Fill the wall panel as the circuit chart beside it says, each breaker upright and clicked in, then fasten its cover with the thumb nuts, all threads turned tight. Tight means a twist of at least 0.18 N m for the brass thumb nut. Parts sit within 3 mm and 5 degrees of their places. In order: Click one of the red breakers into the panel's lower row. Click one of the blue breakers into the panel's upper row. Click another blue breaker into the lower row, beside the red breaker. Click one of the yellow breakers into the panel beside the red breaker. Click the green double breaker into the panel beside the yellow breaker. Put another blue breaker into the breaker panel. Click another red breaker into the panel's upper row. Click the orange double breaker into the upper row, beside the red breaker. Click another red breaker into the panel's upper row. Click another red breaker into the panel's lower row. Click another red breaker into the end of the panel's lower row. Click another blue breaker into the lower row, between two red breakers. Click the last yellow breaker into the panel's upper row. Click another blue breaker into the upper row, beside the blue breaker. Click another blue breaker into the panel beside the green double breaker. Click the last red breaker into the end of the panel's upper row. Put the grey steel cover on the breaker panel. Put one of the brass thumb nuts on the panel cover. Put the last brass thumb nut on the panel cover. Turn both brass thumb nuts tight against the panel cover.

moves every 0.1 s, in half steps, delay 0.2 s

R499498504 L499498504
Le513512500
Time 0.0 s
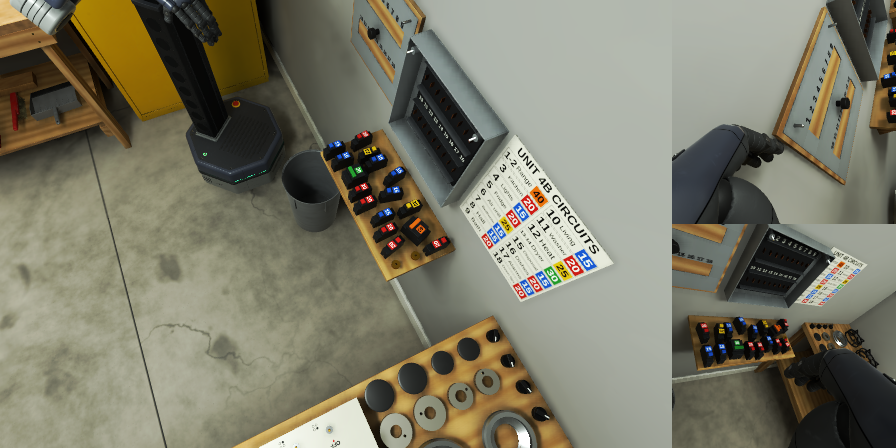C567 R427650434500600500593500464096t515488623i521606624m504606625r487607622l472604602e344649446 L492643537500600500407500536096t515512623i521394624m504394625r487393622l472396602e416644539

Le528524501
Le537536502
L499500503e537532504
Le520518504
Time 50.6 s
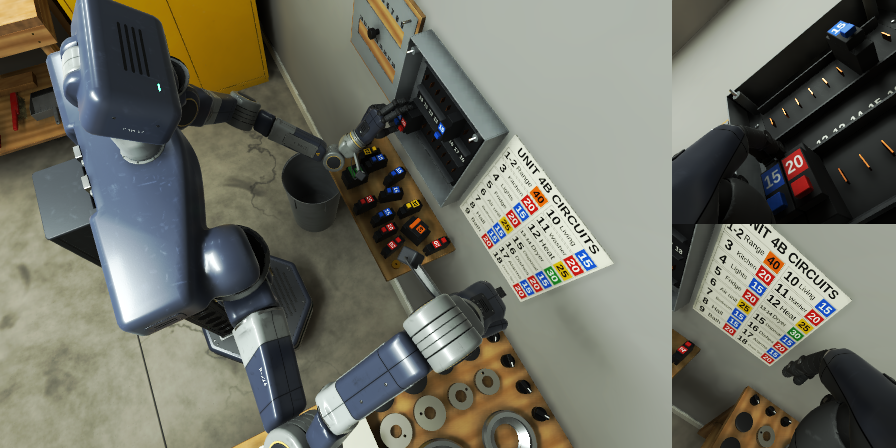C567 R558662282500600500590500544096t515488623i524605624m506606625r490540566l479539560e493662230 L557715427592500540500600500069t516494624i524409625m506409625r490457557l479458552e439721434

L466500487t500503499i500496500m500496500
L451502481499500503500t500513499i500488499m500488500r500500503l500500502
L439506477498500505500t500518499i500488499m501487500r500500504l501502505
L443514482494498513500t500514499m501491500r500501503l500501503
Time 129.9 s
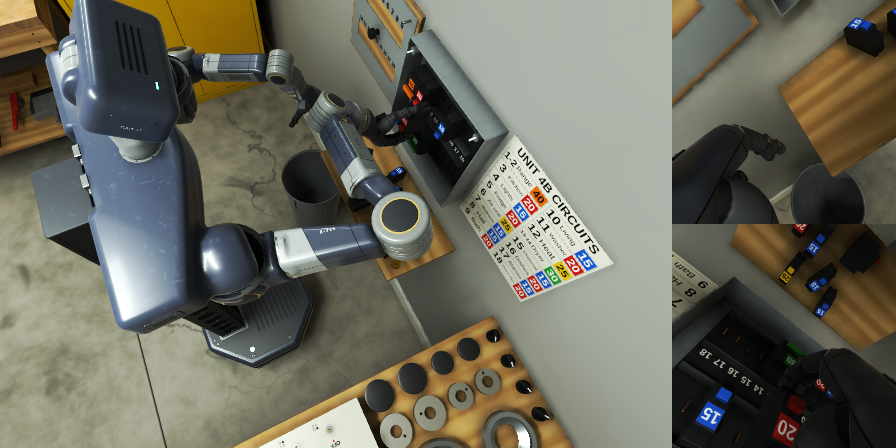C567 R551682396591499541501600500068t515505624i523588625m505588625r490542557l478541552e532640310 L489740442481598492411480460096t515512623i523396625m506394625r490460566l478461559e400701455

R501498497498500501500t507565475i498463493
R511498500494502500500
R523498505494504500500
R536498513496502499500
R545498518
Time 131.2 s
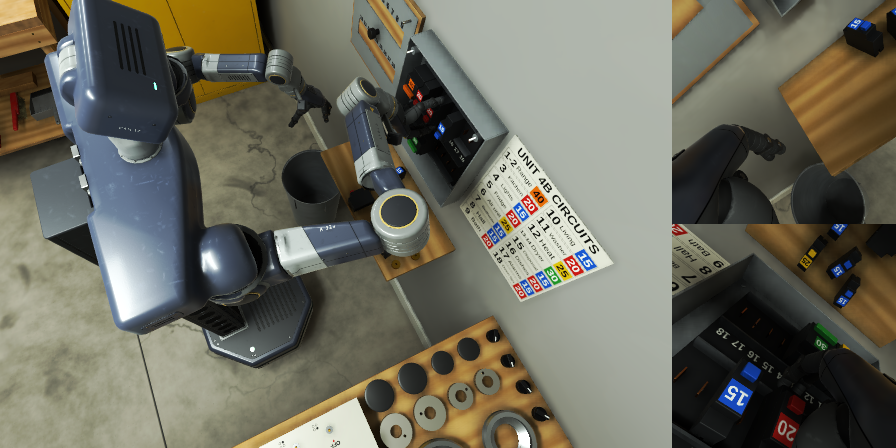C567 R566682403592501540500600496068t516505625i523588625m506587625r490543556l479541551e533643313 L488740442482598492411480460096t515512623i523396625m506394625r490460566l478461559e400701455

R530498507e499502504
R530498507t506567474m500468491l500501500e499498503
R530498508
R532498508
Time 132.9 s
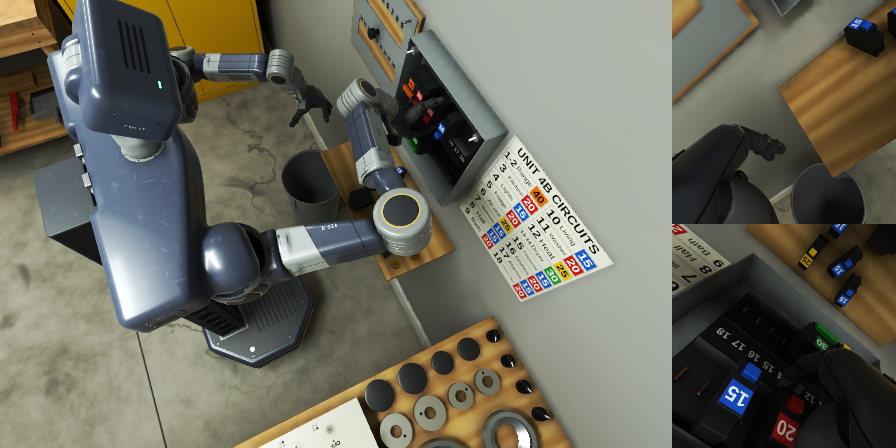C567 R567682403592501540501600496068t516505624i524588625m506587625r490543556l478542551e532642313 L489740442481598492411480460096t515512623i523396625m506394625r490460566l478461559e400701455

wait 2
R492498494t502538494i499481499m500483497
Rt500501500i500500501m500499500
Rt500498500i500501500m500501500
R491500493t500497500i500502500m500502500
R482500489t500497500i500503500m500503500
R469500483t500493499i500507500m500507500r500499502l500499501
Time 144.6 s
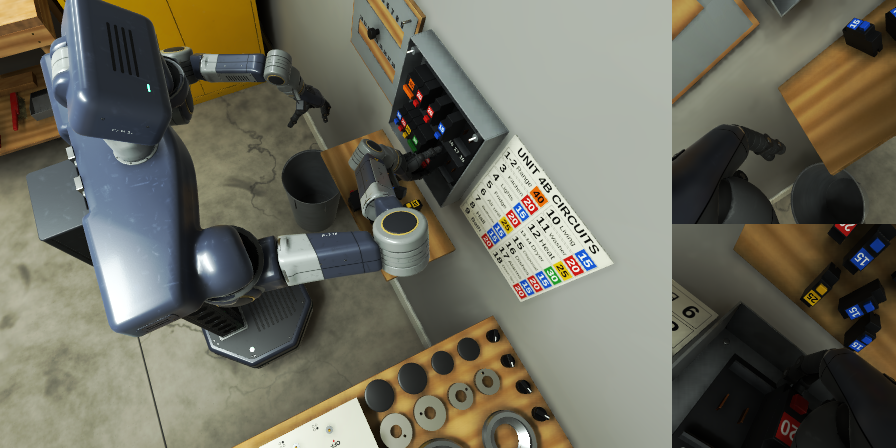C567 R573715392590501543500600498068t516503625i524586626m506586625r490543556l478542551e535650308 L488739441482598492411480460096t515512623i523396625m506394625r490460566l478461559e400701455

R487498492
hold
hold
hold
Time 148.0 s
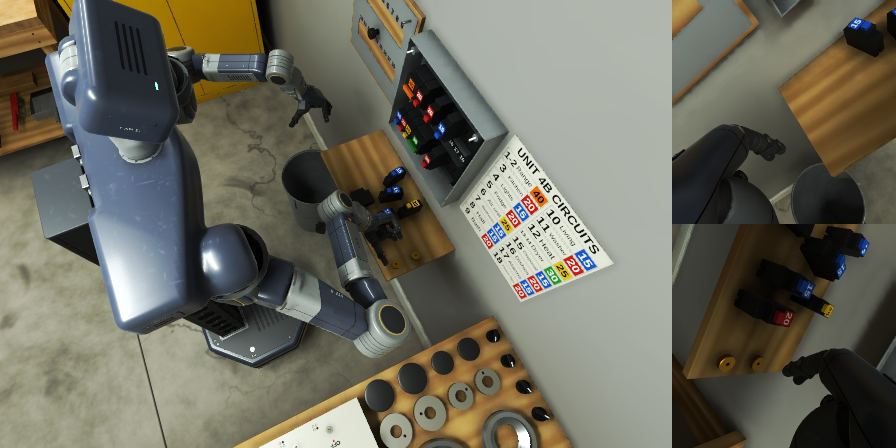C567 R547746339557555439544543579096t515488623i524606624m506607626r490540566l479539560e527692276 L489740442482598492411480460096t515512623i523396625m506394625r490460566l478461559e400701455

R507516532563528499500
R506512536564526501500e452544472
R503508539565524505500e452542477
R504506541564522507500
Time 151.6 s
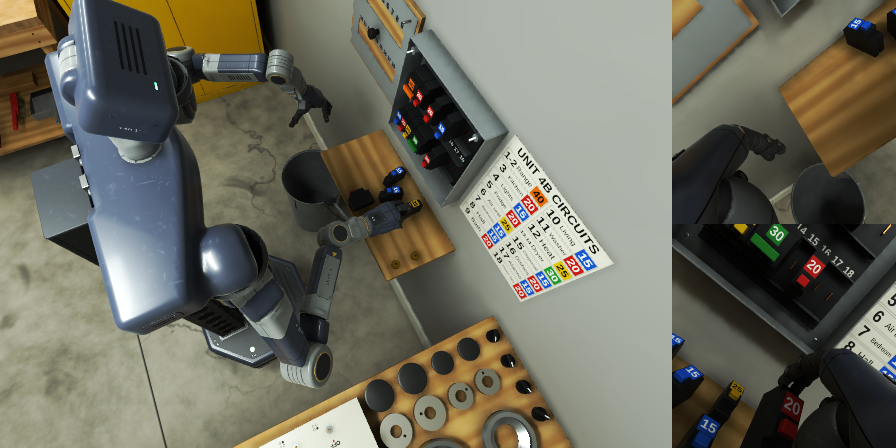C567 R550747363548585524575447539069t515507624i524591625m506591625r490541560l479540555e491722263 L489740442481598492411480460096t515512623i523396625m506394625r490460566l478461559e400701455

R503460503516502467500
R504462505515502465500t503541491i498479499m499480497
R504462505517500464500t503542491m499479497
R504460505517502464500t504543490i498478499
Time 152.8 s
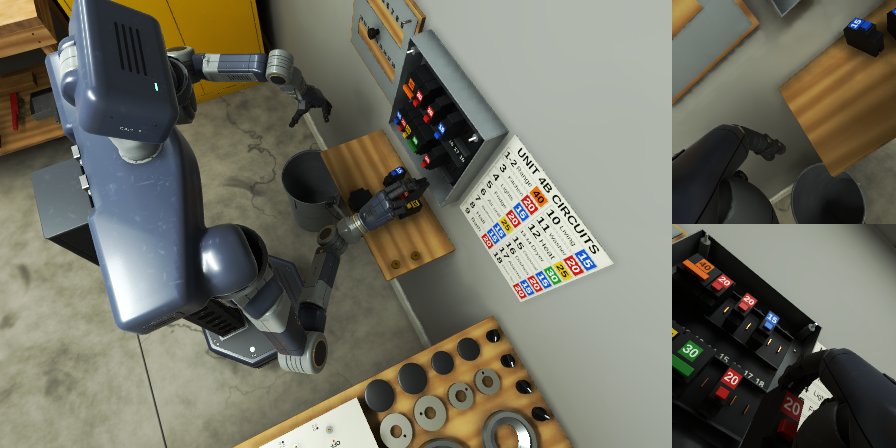C567 R556719369590513542512401506068t515507624i524591626m506591625r490541559l479541553e489727269 L489740442482598492411480460096t515512623i523396625m506394625r490460566l478461559e400701455

R525488512t505552484i498473498m499474495
R522494509501500497500t505553483i498472497
R511496502t505554482m499473494
hold
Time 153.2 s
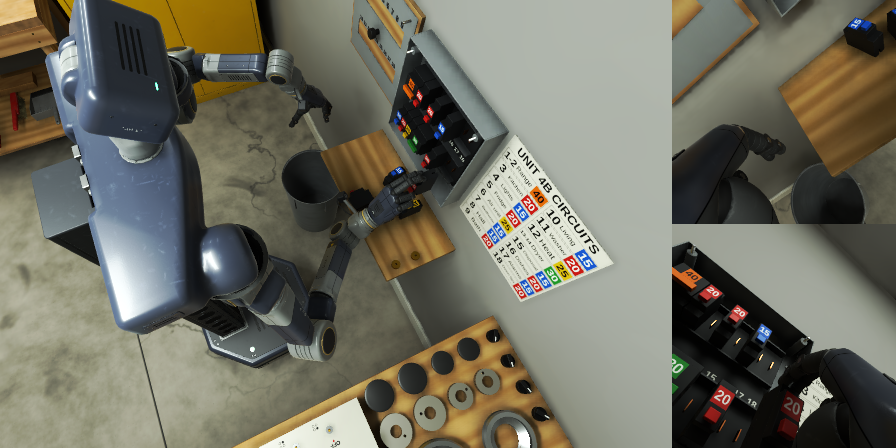C567 R561715372591500541500400500068t515507624i524591626m506591625r490542558l479541553e494727276 L489740442481598492411480460096t515512623i523396625m506394625r490460566l478461559e400701455

R499498496t505556481i499470497m500472494l500500499
hold
R500500500t505557480i498469497m500470494r500500499
R508500504502500499500t506558478m499470493
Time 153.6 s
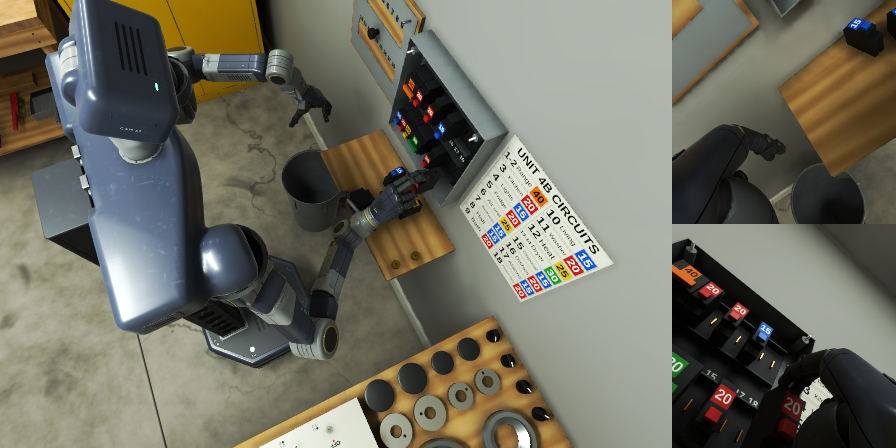C567 R562715372591500542500400500068t515508624i524591626m506591625r490542558l479541552e495727277 L489740442482598492411480460096t515512623i523396625m506394625r490460566l478461559e400701455

R517498507t506559478i497468496
R527498512t506560477m499469493
R534498513
R539500516t506561475i498466495m499468492r500501499
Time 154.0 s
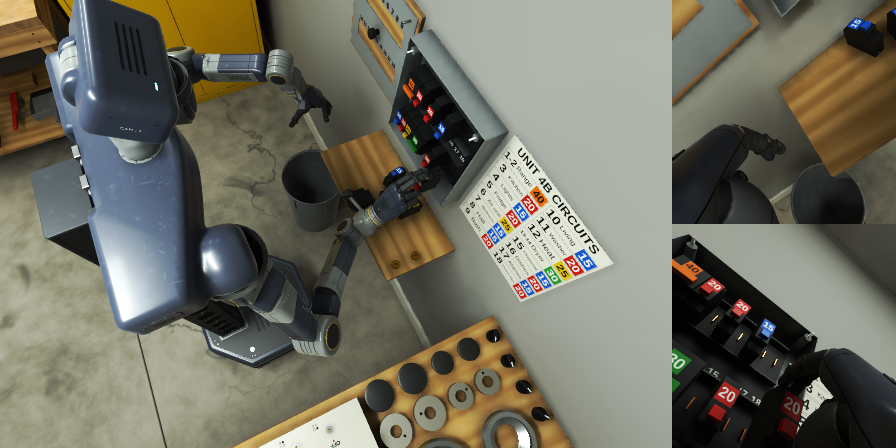C567 R565715374591500542500400499068t515508624i524591625m506591625r490542557l478541552e497726278 L489740442482598492411480460096t515512623i523396625m506394625r490460566l478461559e400701455

R542500517t506562475m499467492
R538498517t507563474i498465495
R527496512t507564473m499466491l500501499
R515498506
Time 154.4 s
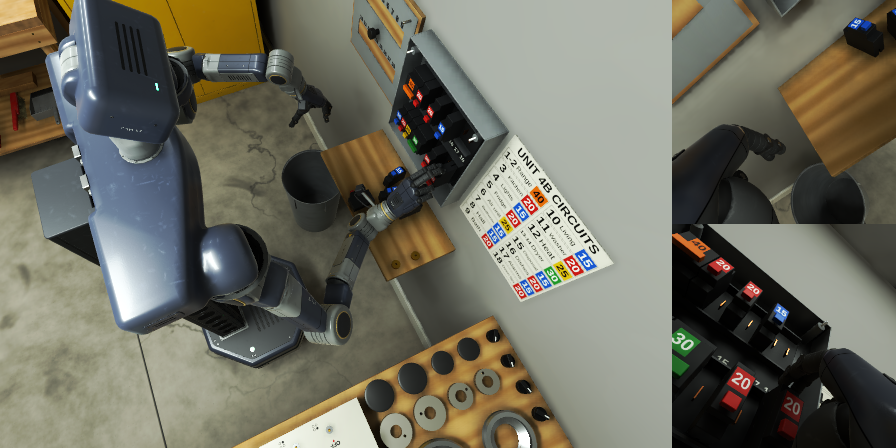C567 R574715378591500542500400499068t515508624i524591625m506591625r490543557l478541552e503724284 L489740442481598492411480460096t515512623i523396625m506394625r490460566l478461559e400701455

Rt507565471i498464495
hold
hold
R518500502
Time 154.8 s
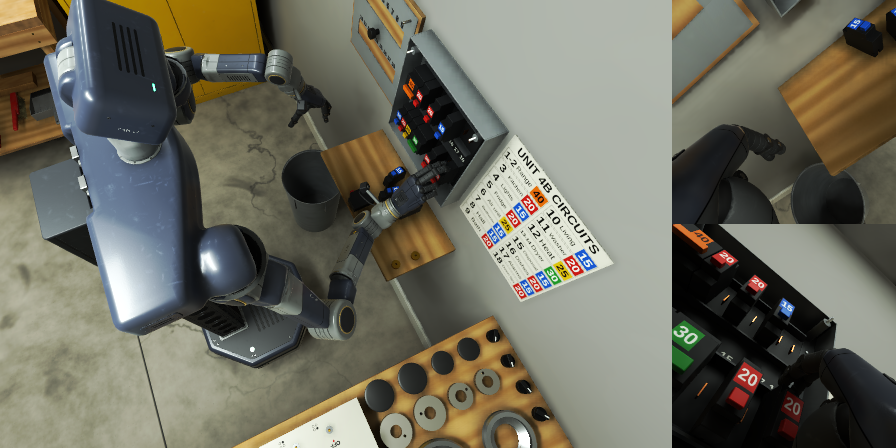C567 R576715379591500542500400499068t515508624i524590625m506590625r490543556l478542551e506723287 L488740442482598492411480460096t515512623i523396625m506394625r490460566l478461559e400701455

R527500505
R531500504
hold
R531500504
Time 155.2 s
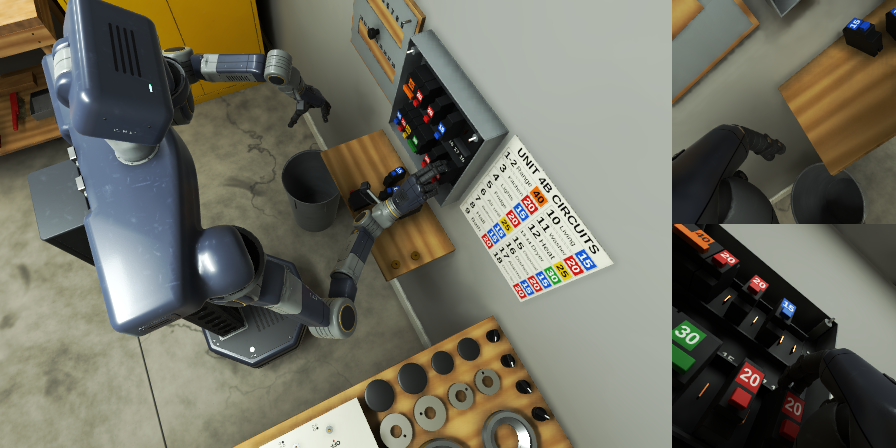C567 R577715380591499542500400499068t513507624i524589626m506590624r490543556l478542551e507722288 L488739441482598492411480460096t515512623i523396625m506394625r490460566l478461559e400701455

R527500503
R509500497
R490500491
R489500491
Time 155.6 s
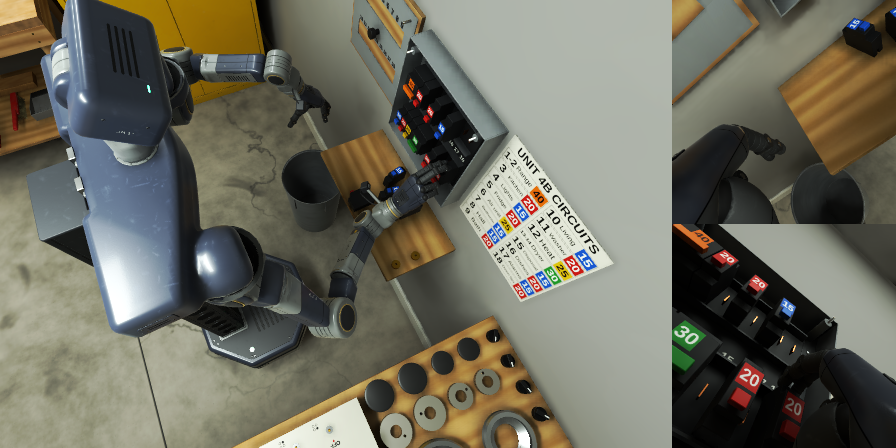C567 R577715380591499542500400499068t513506624i524589626m506589624r490543556l478542551e507722288 L488739441482598492411480460096t515512623i523396625m506394625r490460566l478461559e400701455

R489500493
hold
R489500493500500500500
hold
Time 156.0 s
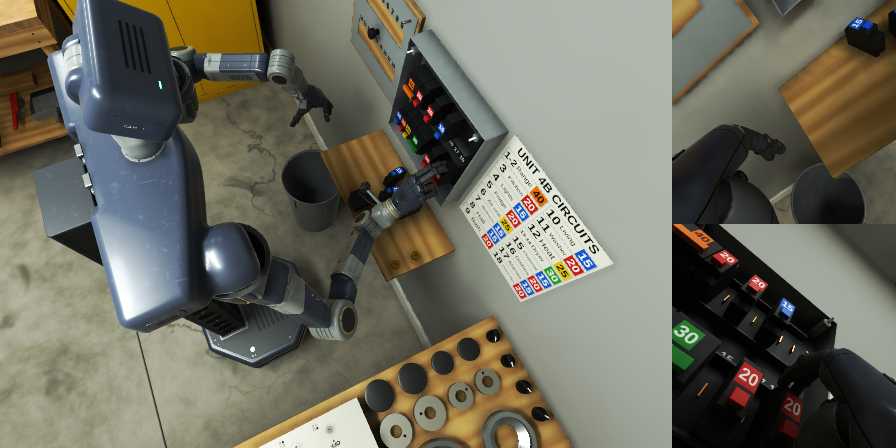C567 R577715379591499542500400499068t514507624i524590626m506590625r490543556l478542551e505723286 L489740442481598492411480460096t515512623i523396625m506394625r490460566l478461559e400701455

hold
hold
R489498493
hold
R489498493500500500500
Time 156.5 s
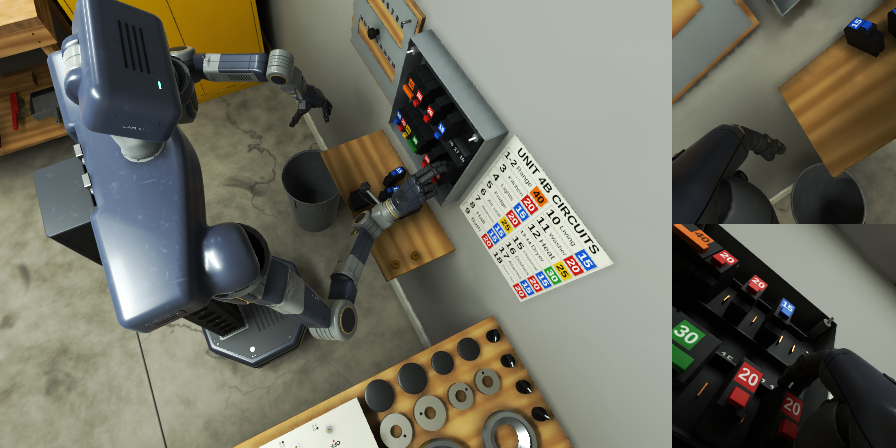C567 R577715379591499542499400499068t514507624i524590626m506590625r490543556l478542551e505723286 L489740442481598492411480460096t515512623i523396625m506394625r490460566l478461559e400701455

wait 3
R490500495t505553484i498473497m500474495
R492500496t501519498i499491500m500491499
Rt500499500i500501500m500501500
R490500495t500498500i500502500m499502500
R480498490t500497499i500503500m499503500
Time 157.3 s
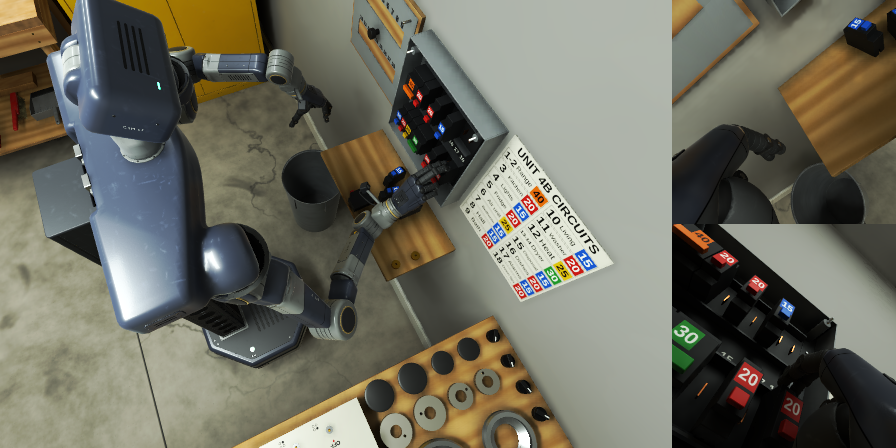C567 R577715379591499542499400499069t514507624i524590626m506590625r490543556l478542551e505723286 L489740442481598492411480460096t515512623i523396625m506394625r490460566l478461559e400701455

R469500483t500497499i500503500m500503500e475512483
R456504477499500503500t501487500i500508500m500511500r500499502l501498502
R445508477496498506500t501483499i500510499m501513500r500497504l500499503
R451514481492496513500t501487499i500510499r500499505l501498506
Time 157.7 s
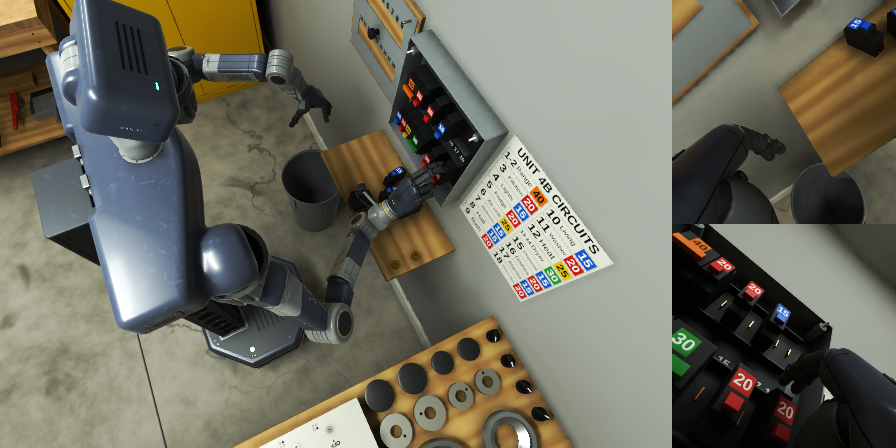C567 R573715377591499542500400499075t514503623i524594626m506594625r490543556l478542551e502724284 L489740442482598492411480460096t515512623i523396625m506394625r490460566l478461559e400701455

R464522487488494521500r500499503l500499503
R471528491486492526500t500499500m500501500r500500502
R475532494485492529500i499500500r500500502l500500502
R475532496483492529500r500500502l500500503
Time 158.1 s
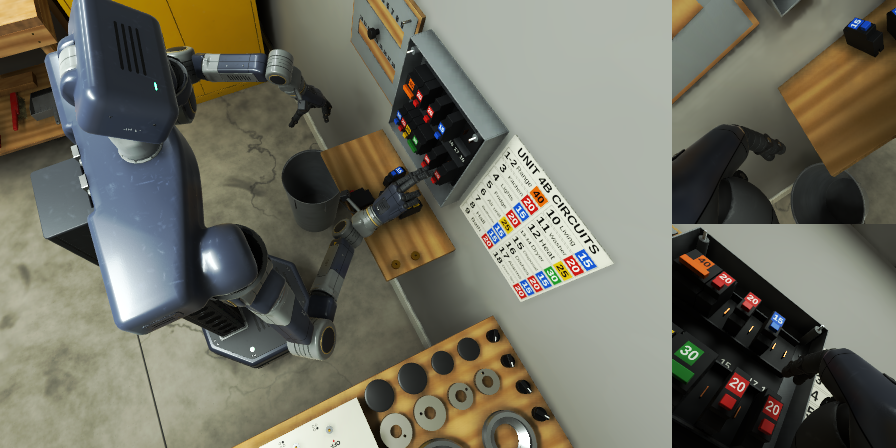C567 R563719374589511544510401505096t515488623i524605624m506606625r490541561l479540556e493727276 L489740442482598492411480460096t515512623i523396625m506394625r490460566l478461559e400701455

R475532496483492529500r500500502l500500502
R475532496483492529500r500500502l500500502
R477532495483492529500r500500502e473502482
R480532496485494529500
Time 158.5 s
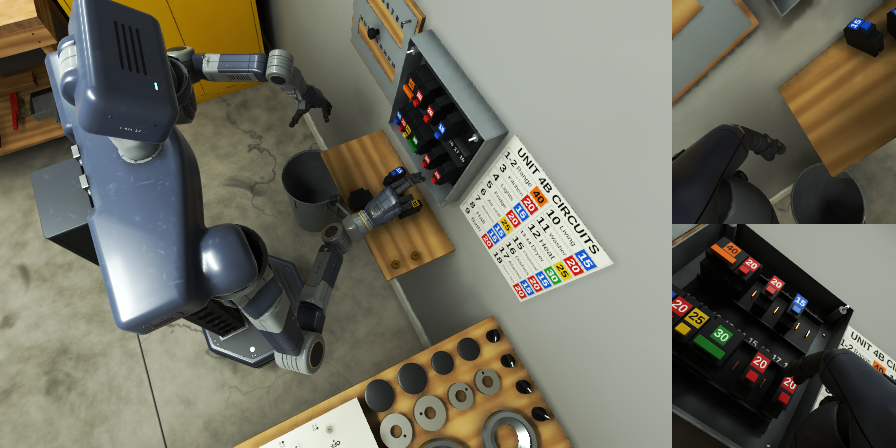C567 R557727373581536546531407519096t515488623i523605624m506607625r490541563l478540558e487727269 L489740442481598492411480460096t515512623i523396625m506394625r490460566l478461559e400701455

R482532498485498531500r500499501
R485532501483502531500r500499501
R491532503483504529500
R489534506483506529500
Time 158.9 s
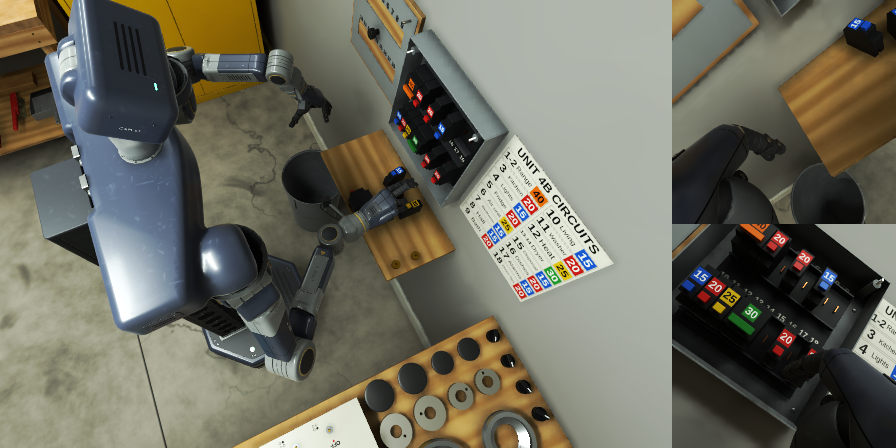C567 R552735373569559543549419531096t515488623i523605624m506606625r490541565l478540559e482728267 L489740442482598492411480460096t515512623i523396625m506394625r490460566l478461559e400701455

R491536505483506529500
R491536505483506531500
R491534505483508531500
R491534505483506529500
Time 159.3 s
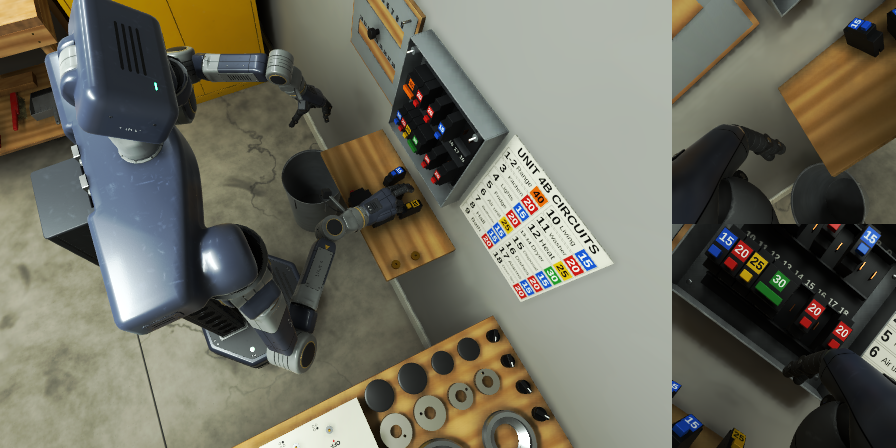C567 R550744374555577532567437538096t515488623i523605624m506606625r490540566l478540559e483730271 L489740442481598492411480460096t515512623i523396625m506394625r490460566l478461559e400701455

R493532505484506527500
R494524502488506521500
R496516501492502513500
R497506499
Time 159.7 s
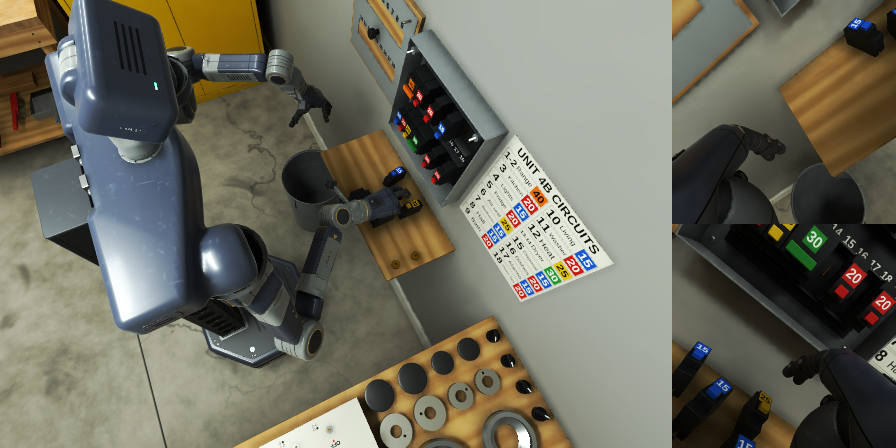C567 R548752375537591519581459541096t515488623i523605624m506606625r490540566l478540559e487731279 L489740442482598492411480460096t515512623i523396625m506394625r490460566l478461559e400701455

hold
hold
hold
R499500498
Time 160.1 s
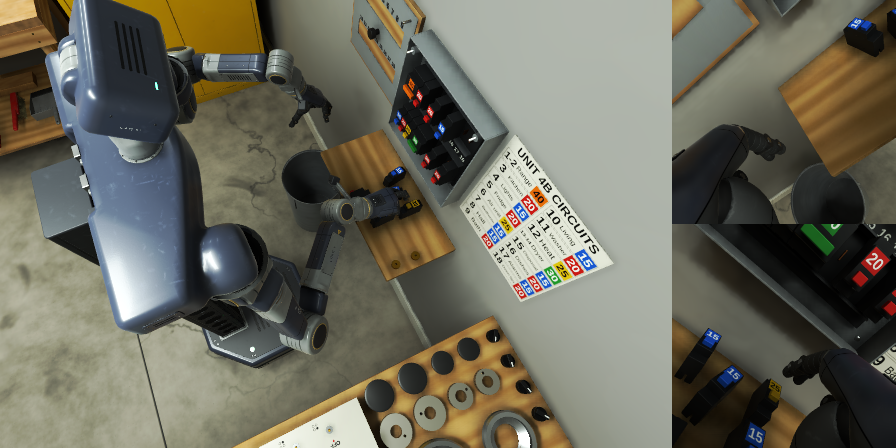C567 R547754375531594515584465542096t515488623i523605624m506606625r490540566l478540559e489731281 L489740442481598492411480460096t515512623i523396625m506394625r490460566l478461559e400701455

hold
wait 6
R499524498494502515500t500505501i500497501m500498500
R501548497486502528500t500509501i500492501m500495500
R502556499484500533500t500508501m500495500e549482519
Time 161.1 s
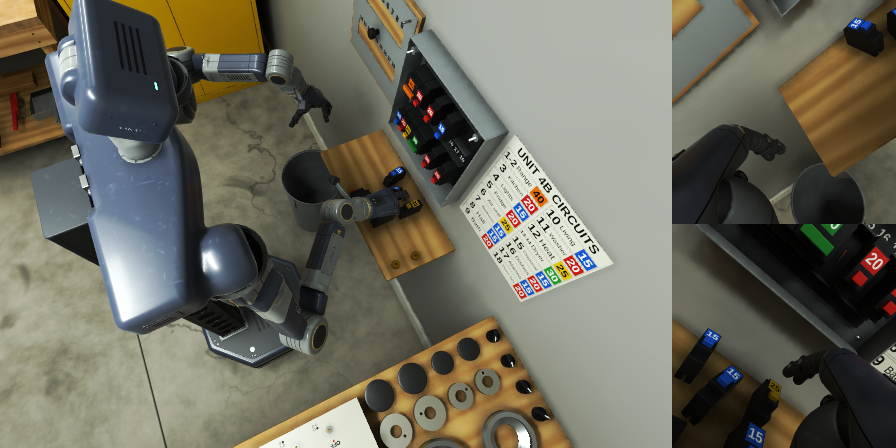C567 R547755375530594515584467542096t515488623i523605624m506606625r490540566l478540559e489731281 L489740442482598492411480460096t515512623i523396625m506394625r490460566l478461559e400701455

R502556499484500533500i500495500m500495500e549478519
R501546497488500525500m500495500
R499534498493500517500t500504501i500499500m500498500
R499520498497500510500t500500501m500497500
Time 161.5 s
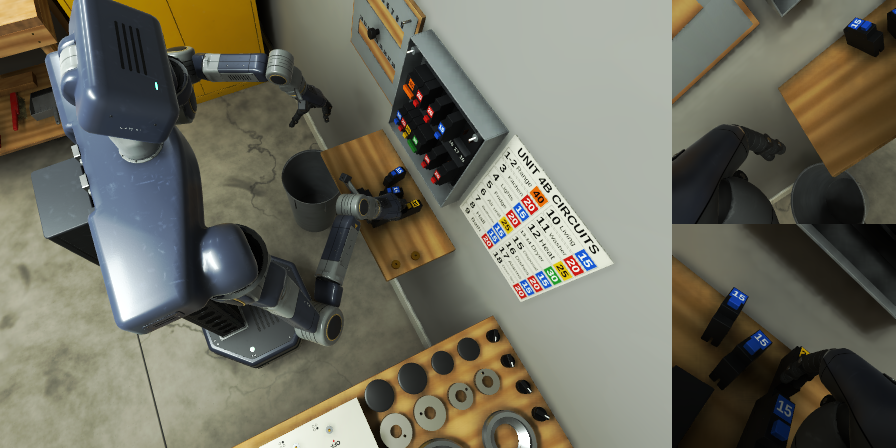C567 R547768375506600503590493544087t515497624i523597625m506601625r490540566l478540559e498727285 L489740442481598492411480460096t515512623i523396625m506394625r490460566l478461559e400701455

R499510498
Rt500499499
Rt500500499
hold
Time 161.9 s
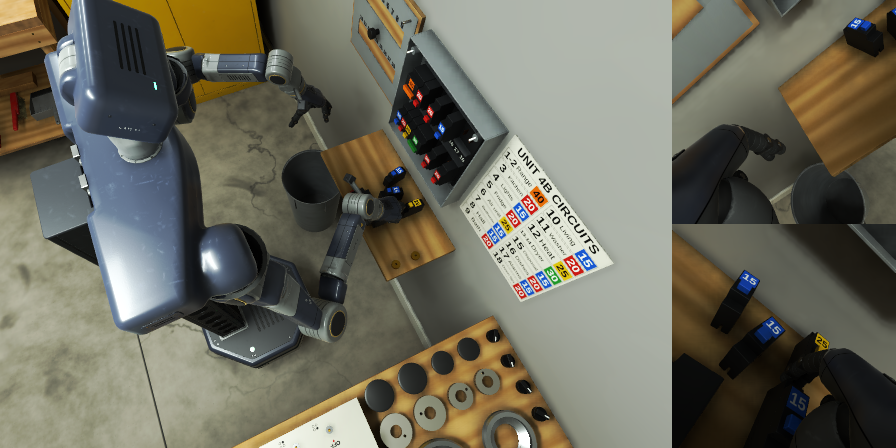C567 R547772375500600500590500544085t515497625i523596625m506597625r490540566l478540559e500726287 L489740442482598492411480460096t515512623i523396625m506394625r490460566l478461559e400701455

R499498498500500500500
Rt500505500i500496500m500496500
Rt500506500i500489500m500489500
Rt500506500
Rt500506500i500495500m500495500
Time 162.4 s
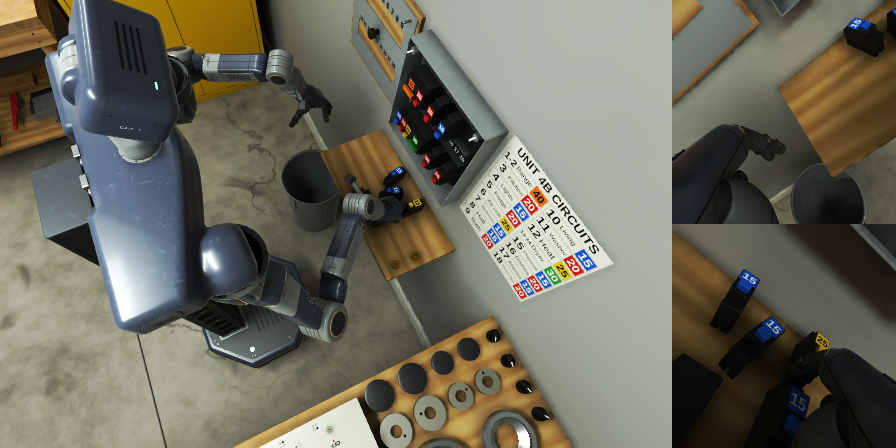C567 R547772375500600500590500544083t515498624i523596625m506596625r490540566l478540559e500726287 L489740442482598492411480460096t515512623i523396625m506394625r490460566l478461559e400701455

Rt500514501i500496501m500496500
Rt502541495i499484499m500484497r500501498l501500498
Rt505562482i498470496m499471493r500500497
Rt507566475i498464493m499466490l501500497
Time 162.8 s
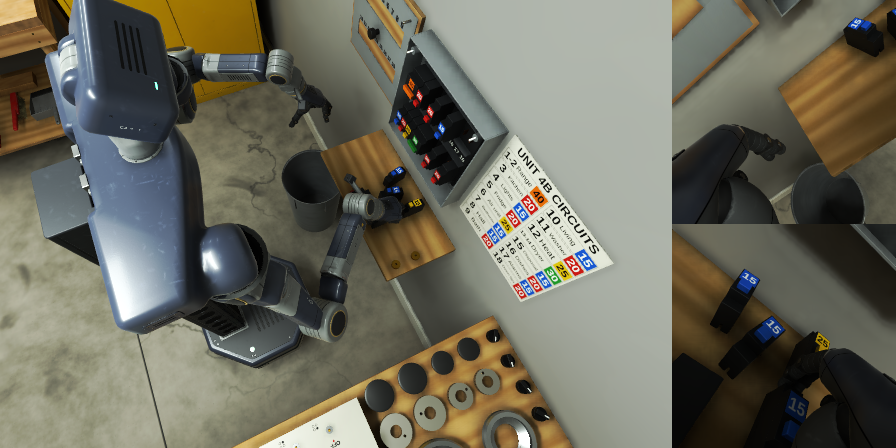C567 R547772375500600500590500544072t515502624i523589625m506589625r490540566l478540559e500726287 L489740442482598492411480460096t515512623i523396625m506394625r490460566l478461559e400701455

Ri498464493m499465489r500500497
Rt506562477i498465494m499467490r500500497l500500498
Rt505558481i498469495m499470492l500500498
Rt505553485i498473496m499474494r500500497l500501498
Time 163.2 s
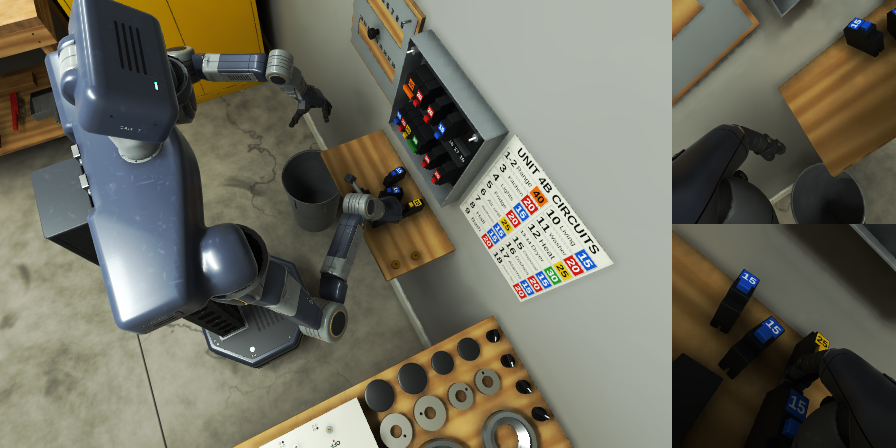C567 R547772375500600500590500544068t515505625i524588626m506588625r491540563l479540557e500726287 L489740442482598492411480460096t515512623i523396625m506394625r490460566l478461559e400701455

R499500498500500500500t504546490i498477498m500478496l501501498
Rt503537494i499481499m500482497r500500497l500501498
R497498499t503539494m500481497l500501498
R499486498502500495500t505558482i498470496m499471493r499501498l500500498
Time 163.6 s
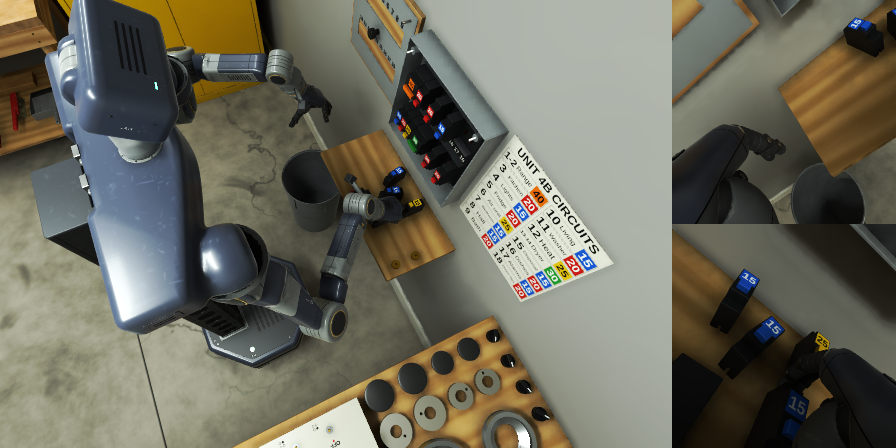C567 R547772375500600500590500544068t515505625i523588625m506588625r491540559l479541554e500726287 L489740442482598492411480460096t515512623i523396625m506394625r490460566l478461559e400701455

R499472498506500487500t507566475i497465493m499466490l500501498
R499456496512500479500t507568471i497461491m499463488
R494442496514500472500r500501499e469514479
R494438496516500467500r500502499e465514478
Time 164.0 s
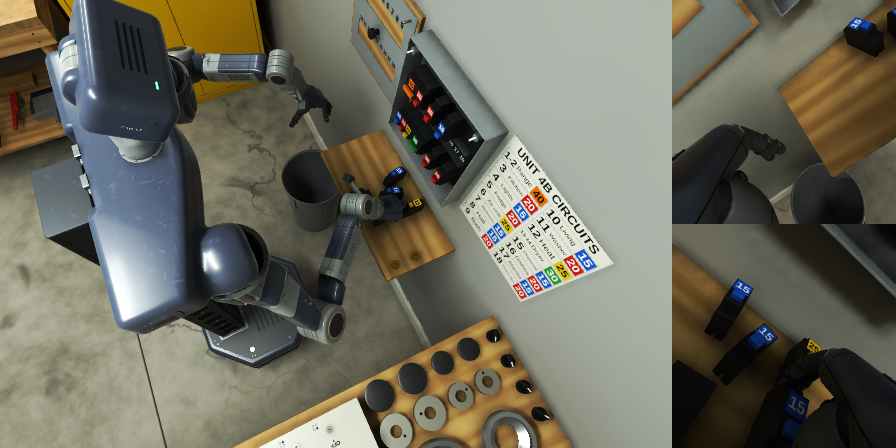C567 R548768375506600503589493544068t515505625i523588625m506588625r490541557l478541551e499727286 L489740442481598492411480460096t515512623i523396625m506394625r490460566l478461559e400701455

R494440496516500467500e457516481
R497446497516500467500e452516485
R499452496515502465500e454514484
R501458496517502464500t510569471i497463492e459510485
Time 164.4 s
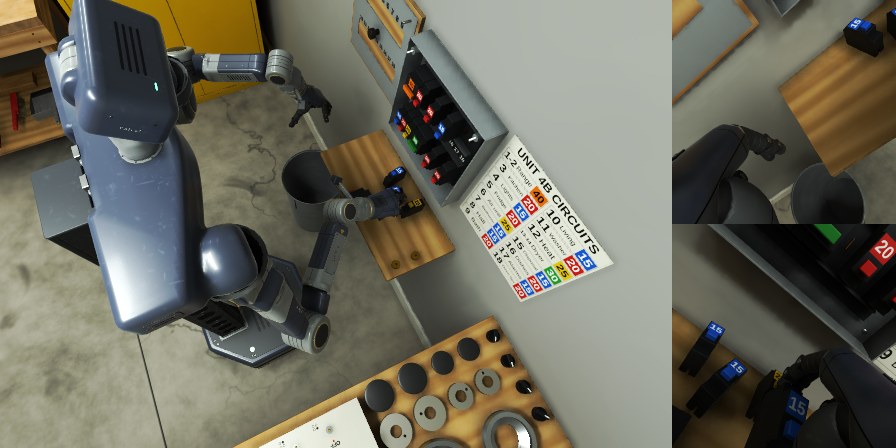C567 R548755375530594515585466542068t514504624i524587625m507587625r490543556l478542551e490730281 L489740442482598492411480460096t515512623i523396625m506394625r490460566l478461559e400701455

R501458497517500464500e467506484
R501458497516500467500e478500484
R501460497516502467500e487498486
R503460497515502465500e494498487
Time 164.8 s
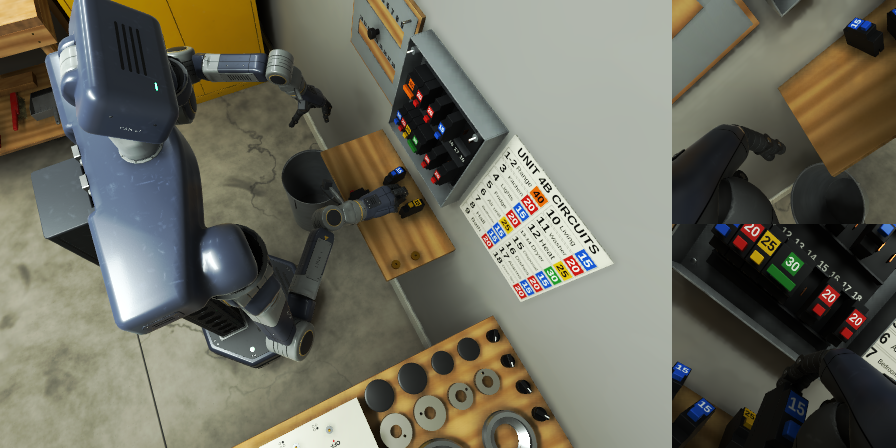C567 R549745375554580526572440535068t515504624i524586625m508587625r490543556l478542551e481733277 L489740442481598492411480460096t515512623i523396625m506394625r490460566l478461559e400701455

R503460497515502465500
R503460497515500465500
R503460497515500465500
R503462497518502466500
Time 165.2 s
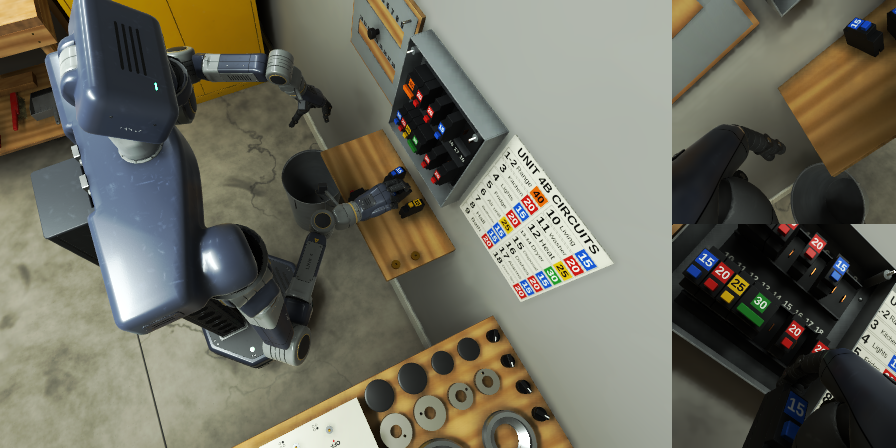C567 R550735375572560534555420526068t516503624i524586625m508586625r490543556l478542551e479732275 L489740442481598492411480460096t515512623i523396625m506394625r490460566l478461559e400701455

R503460497518502466500
R505460496515502465500
R506460498515500465500t507571470m498466489
R504460499517500464500
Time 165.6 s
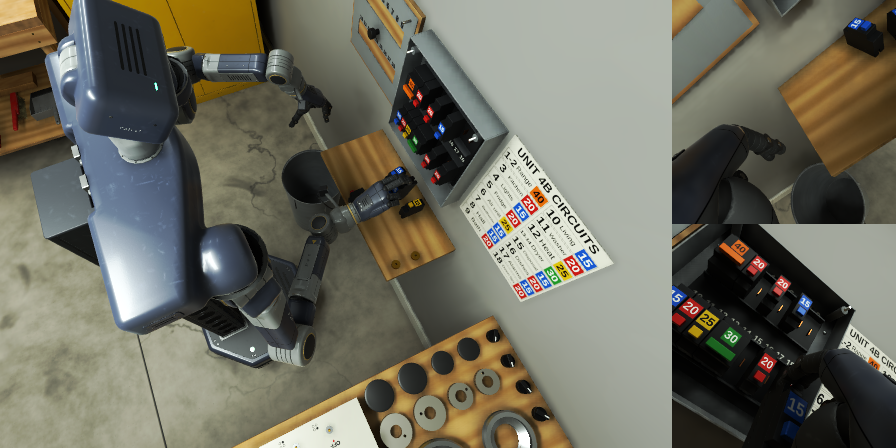C567 R552726375585535539532406515068t516502624i524585625m508585625r490543556l478542551e483731274 L489740442482598492411480460096t515512623i523396625m506394625r490460566l478461559e400701455

R506462500516502467500
R516470503512502473500
R523478507510500480500
R526486508507500489500
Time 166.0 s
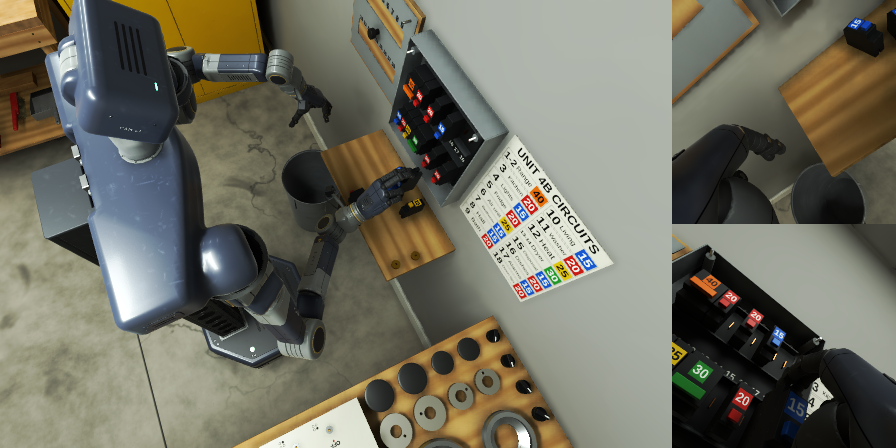C567 R554717376591508541507400503068t516503624i524585625m507585625r490543556l478542551e488730277 L489740442482598492411480460096t515512623i523396625m506394625r490460566l478461559e400701455

R522494507
R512498504
Re498502505
hold
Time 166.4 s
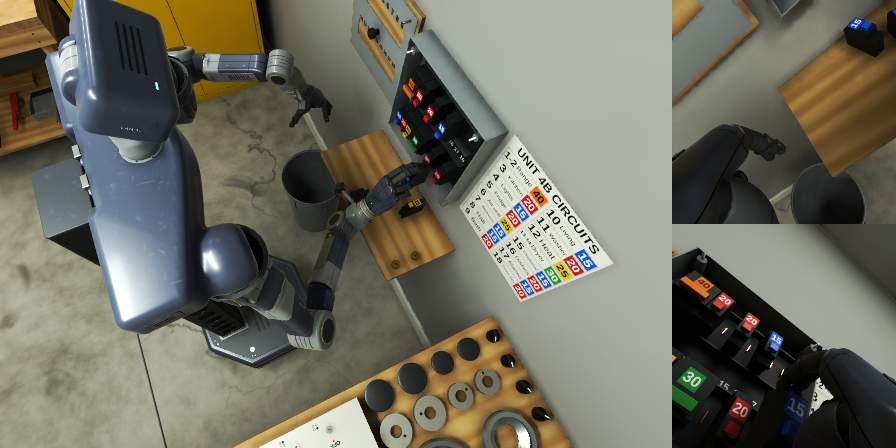C567 R559714378591500541500400499068t516503624i524585625m507585625r490543556l478542551e493729282 L489740442481598492411480460096t515512623i523396625m506394625r490460566l478461559e400701455

hold
hold
hold
R509498501
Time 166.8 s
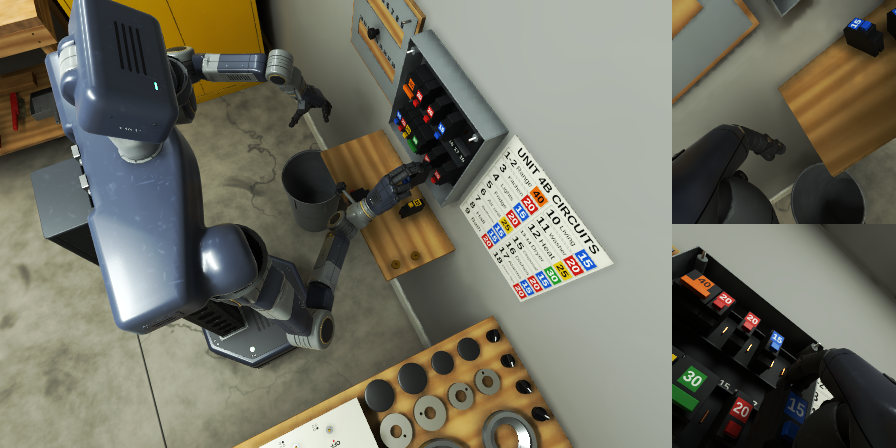C567 R560714378591500541501400500068t516503624i524585625m507585625r490543556l478542551e493729282 L489740442482598492411480460096t515512623i523396625m506394625r490460566l478461559e400701455

R520496508502500499500
R532496514
R545496518
R550498521
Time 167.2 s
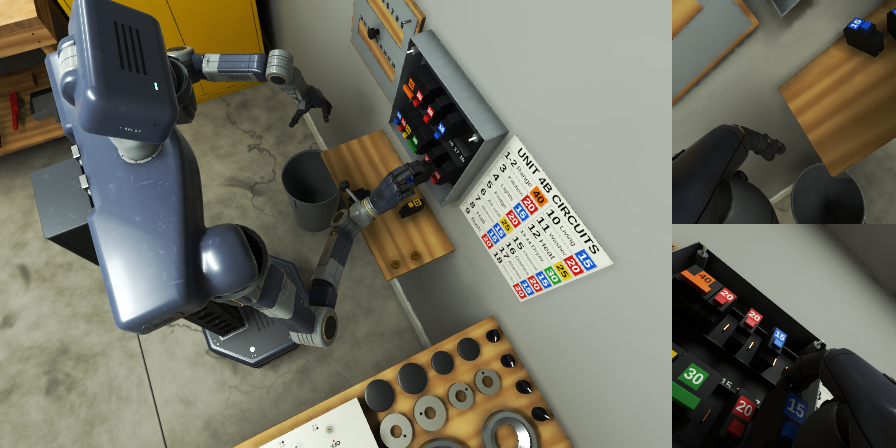C567 R563714380591500541500400499068t516502624i524585625m507585625r490543556l478542551e495729284 L489740442482598492411480460096t515512623i523396625m506394625r490460566l478461559e400701455

R545498520
R537498515
R529498511
R515498506
